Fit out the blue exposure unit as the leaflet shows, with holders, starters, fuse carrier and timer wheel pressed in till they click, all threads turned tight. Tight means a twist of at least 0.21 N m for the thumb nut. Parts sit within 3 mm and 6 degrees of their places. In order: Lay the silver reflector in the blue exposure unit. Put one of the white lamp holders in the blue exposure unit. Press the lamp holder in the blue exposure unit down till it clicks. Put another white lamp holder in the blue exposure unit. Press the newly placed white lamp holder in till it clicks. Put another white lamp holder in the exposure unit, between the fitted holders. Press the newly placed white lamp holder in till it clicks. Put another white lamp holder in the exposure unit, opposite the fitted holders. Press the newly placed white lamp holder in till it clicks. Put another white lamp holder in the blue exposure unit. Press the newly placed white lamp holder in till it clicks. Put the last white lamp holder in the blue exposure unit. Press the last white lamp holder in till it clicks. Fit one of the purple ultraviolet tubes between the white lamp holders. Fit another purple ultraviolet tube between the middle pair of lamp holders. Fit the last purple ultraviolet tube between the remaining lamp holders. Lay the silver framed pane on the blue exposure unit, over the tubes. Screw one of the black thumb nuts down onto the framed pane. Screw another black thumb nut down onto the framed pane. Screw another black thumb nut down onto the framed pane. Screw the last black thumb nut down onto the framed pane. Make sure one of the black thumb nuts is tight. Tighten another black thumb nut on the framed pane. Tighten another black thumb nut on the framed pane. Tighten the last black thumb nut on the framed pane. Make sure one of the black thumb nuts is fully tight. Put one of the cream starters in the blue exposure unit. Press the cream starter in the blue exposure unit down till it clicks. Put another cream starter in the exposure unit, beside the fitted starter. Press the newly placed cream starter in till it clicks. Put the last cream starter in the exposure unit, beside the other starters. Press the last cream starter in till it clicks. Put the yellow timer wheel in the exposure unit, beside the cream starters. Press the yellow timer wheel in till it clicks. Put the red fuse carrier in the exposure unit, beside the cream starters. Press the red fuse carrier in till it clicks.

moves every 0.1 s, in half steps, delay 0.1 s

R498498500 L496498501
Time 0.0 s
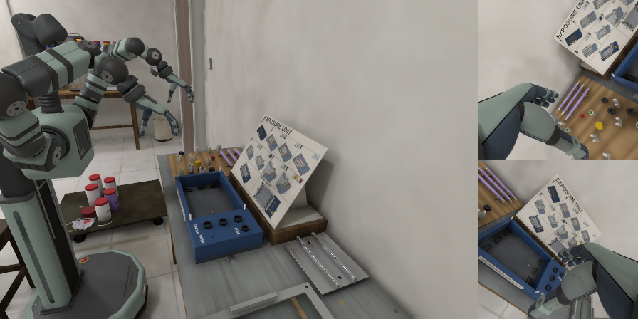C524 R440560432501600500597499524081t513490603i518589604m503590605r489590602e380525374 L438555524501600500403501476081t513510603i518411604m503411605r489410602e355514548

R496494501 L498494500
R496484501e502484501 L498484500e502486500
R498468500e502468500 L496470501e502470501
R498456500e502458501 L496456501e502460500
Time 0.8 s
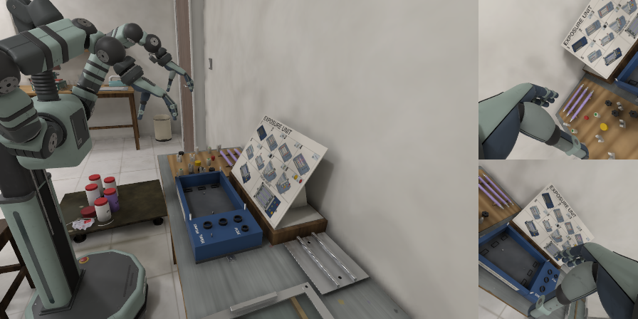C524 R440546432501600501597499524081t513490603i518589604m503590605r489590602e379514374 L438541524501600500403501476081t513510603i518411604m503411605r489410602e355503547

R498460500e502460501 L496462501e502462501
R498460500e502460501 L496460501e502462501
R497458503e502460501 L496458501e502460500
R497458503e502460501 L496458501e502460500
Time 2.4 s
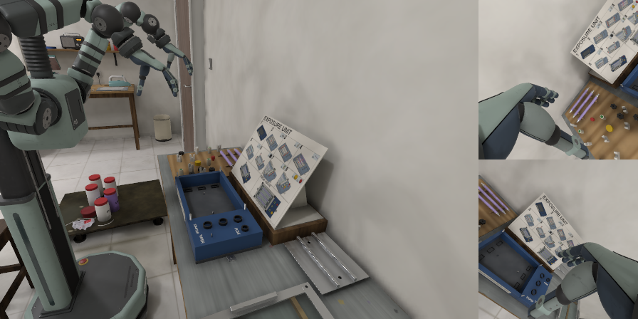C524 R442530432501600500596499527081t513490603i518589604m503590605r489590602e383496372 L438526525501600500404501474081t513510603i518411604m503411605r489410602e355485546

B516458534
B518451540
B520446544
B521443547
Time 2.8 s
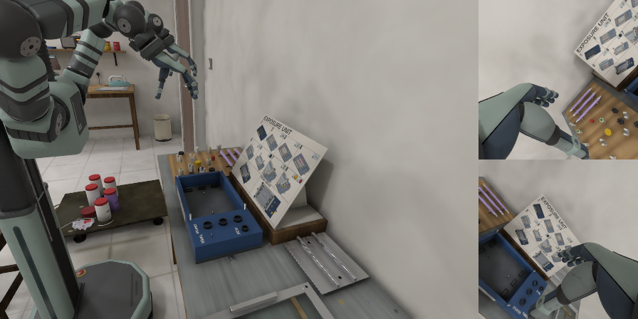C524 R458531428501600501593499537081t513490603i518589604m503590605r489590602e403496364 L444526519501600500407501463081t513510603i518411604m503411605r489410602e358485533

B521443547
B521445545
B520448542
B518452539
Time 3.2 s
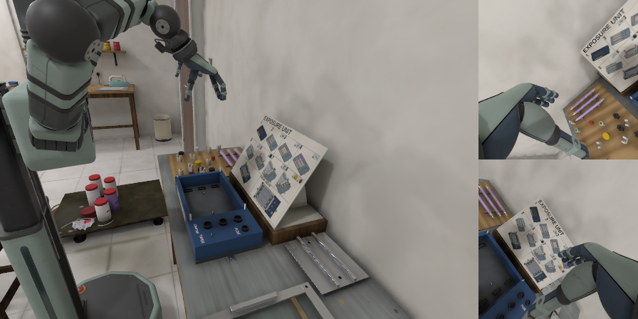C524 R478531426500600501587499550081t513490603i518589604m503590605r489590602e433496355 L451526514501600501413501450081t513510603i518411604m503411605r489410602e364485516

B515459534
B511468526
B507478518
B504488510
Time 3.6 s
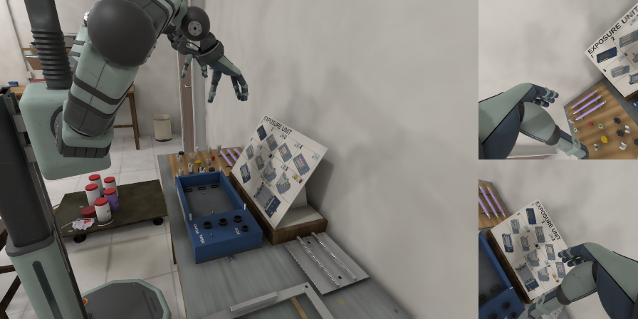C524 R492531426500600501582499558081t513490603i518589604m503590605r489590602e455496351 L457526512500600501418501442081t513510603i518411604m503411605r489410602e369485505

hold
hold
hold
hold
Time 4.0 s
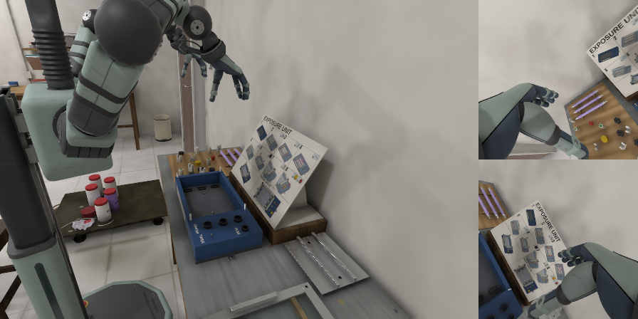C524 R492530427501600501581499559081t513490603i518589604m503590605r489590602e458496351 L455526512501600500419501441081t513510603i518411604m503411605r489410602e370485503

hold
hold
hold
hold
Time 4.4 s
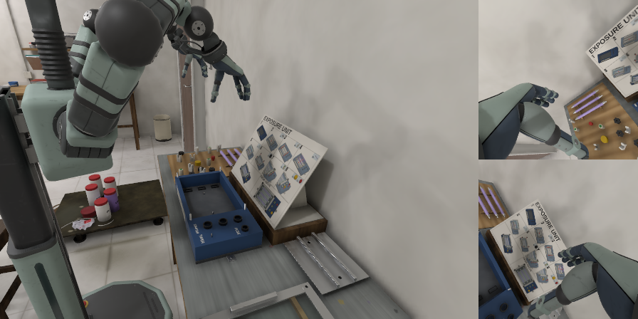C524 R493531427500600501581499559081t513490603i518589604m503590605r489590602e458496351 L457526512500600501419501441081t513510603i518411604m503411605r489410602e371485503

hold
R525526484500502500500
R556554467500504500500
R571564459500506500500 L501500498
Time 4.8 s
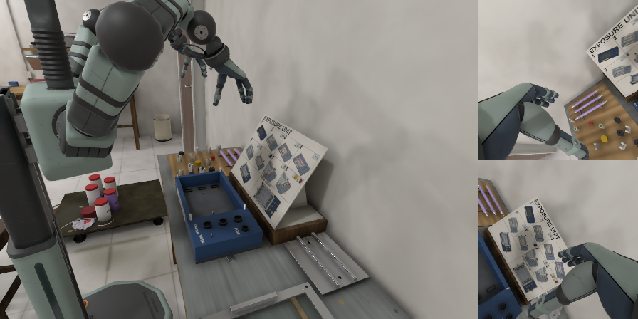C524 R497535425500600501582499558081t513490603i518589604m503590605r489590602e460498349 L456526512501600500419501441081t513510603i518411604m503411605r489410602e370484503

R571562459500506500500
R565560460500506498500
R561560463500506498500
R563560463500506500500
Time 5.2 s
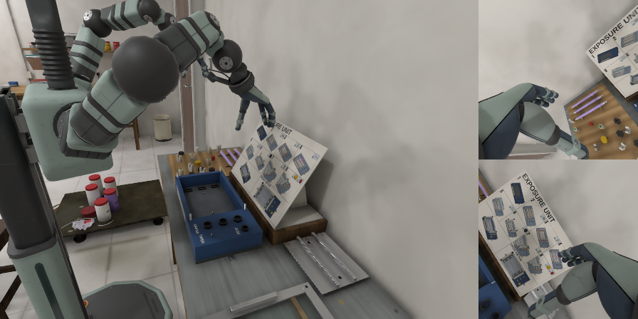C524 R513549416500600501584499554081t513490603i518589604m503590605r489590602e465508344 L457526512500600501419501441081t513510603i518411604m503411605r489410602e371485503

R565560462500506500500
R565560462500506498500
R565560460500506498500
R565560462500506498500
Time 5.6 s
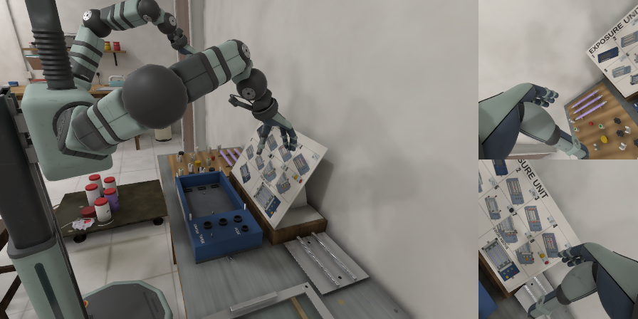C524 R528562407500600501587500550081t513490603i518589604m503590605r489590602e469517341 L456526512501600501419501441081t513510603i518411604m503411605r489410602e370485503

R565560462500506498500
R563558463500506498500
R565560460501506498500
R565560460502506500500
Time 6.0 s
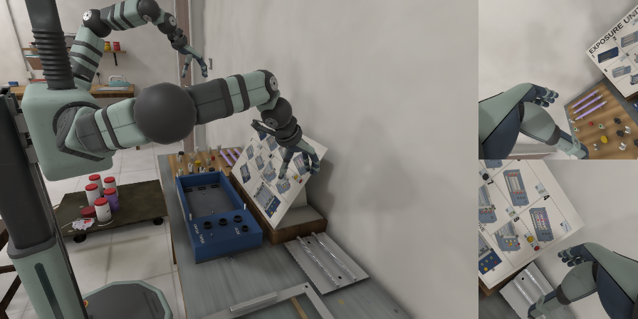C524 R544576399501600500589499546081t513490603i518589604m503590605r489590602e472523341 L456526512501600501419501441081t513510603i518411604m503411605r489410602e370485503

R565560460500506500500
R561564463500506498500
R556568468500506498500
R545576473500506498500
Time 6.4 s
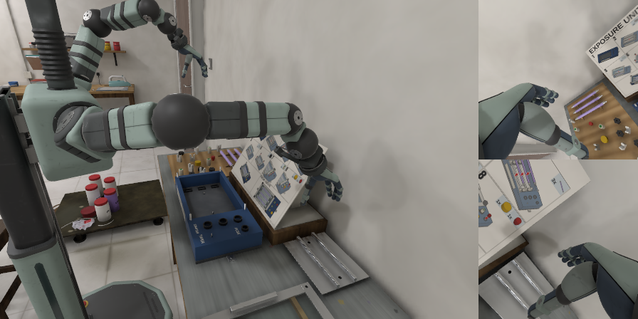C524 R559591390500600501591499542081t513490603i518589604m503590605r489590602e476527345 L456526512501600501419501441081t513510603i518411604m503411605r489410602e370485503

R534584480500506498500e522544526
R521590485501506498500
R510592491501506498500
R501586498
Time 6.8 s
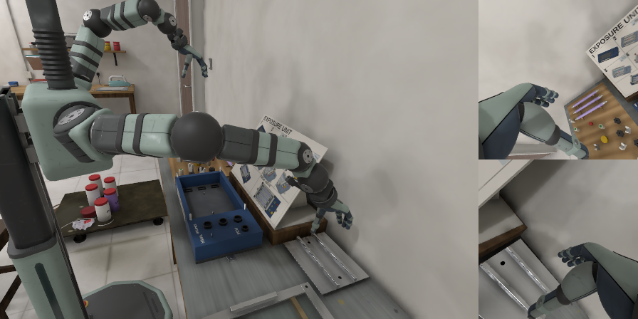C524 R566611386501600501592499538081t513490603i518589604m503590605r489590602e481536351 L456526512501600501419501441081t513510603i518411604m503411605r489410602e370484503

R498574500500504498500
R496542501
hold
R496498501
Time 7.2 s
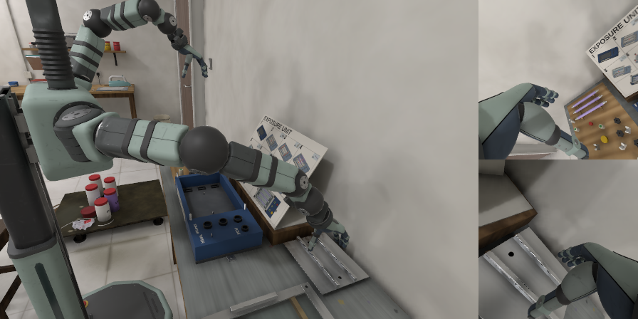C524 R567624386501600501593499536081t513490603i518589604m503590605r489590602e484543355 L456526512501600501419501441081t513510603i518411604m503411605r489410602e370484503

hold
R496500501t500502501i500498501m500498500r500498500
R500518502t500501500i500499500m500499500r500496500
R503536503t500512503i500494502m500496501
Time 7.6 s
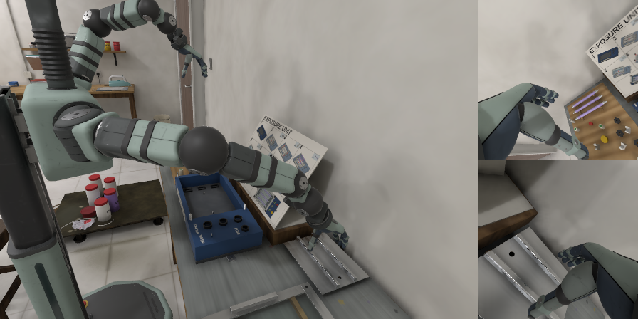C524 R567625386502600501593498536081t513491604i518588605m503589605r489589602e484543355 L456526512501600501419501441081t513510603i518411604m503411605r489410602e370484503

R502542501t500502501i500498501m500497500
R498534500
R496518499
hold
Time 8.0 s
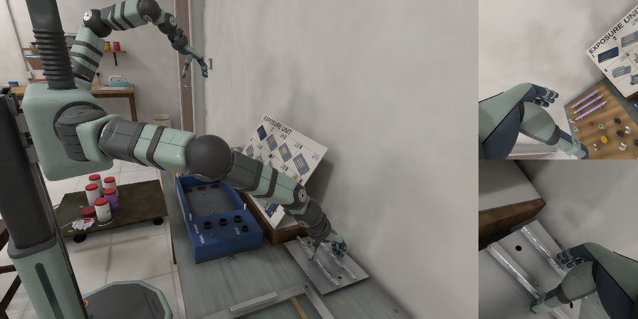C524 R568634386501600501593499536078t513494605i518585606m503585605r490586602e485549359 L457526512501600501419501441081t513510603i518411604m503411605r489410602e370484503

hold
hold
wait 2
R496496501
R494494501
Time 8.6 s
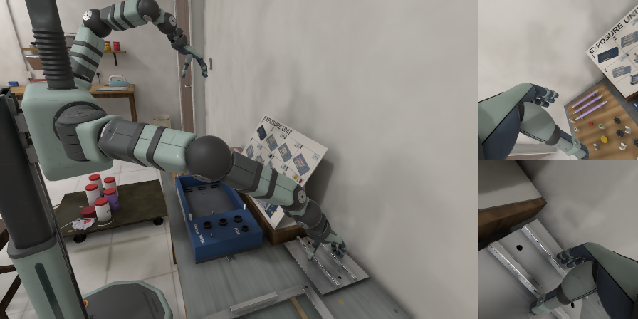C524 R568634386501600501593499536079t513493604i518585606m503585605r490586602e485549359 L456526512501600501419501441081t513510603i518411604m503411605r489410602e370484503

hold
hold
hold
R498500499t500502500m500498500r500499500
